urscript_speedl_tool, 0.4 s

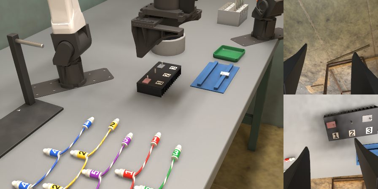R 1 273 644, -3 100 -1, 45 3 89, 75. L 493 260 635, -1 100 -6, 89 3 46, 75. Camera 387, -2 52 85, 100 4 0

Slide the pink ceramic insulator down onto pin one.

speedl(in_tool([0.008, -0.001, -0.004, 0.01, 0.03, 0.00]), a=5) # right
rq_move(0) # right
speedl(in_tool([0.000, 0.000, 0.000, 0.00, 0.00, 0.00]), a=5) # left
rq_move(0) # left
